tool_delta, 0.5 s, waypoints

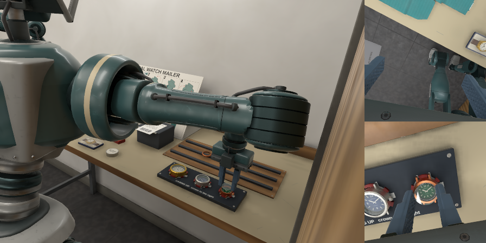R 167 441 629, 0 100 0, 83 0 -55, 30. L -519 262 946, 0 100 0, 95 0 -32, 110. Base. Camera 486, 2 37 93, 100 -7 0

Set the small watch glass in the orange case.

R499501507500500500496 L500500500 B500500500
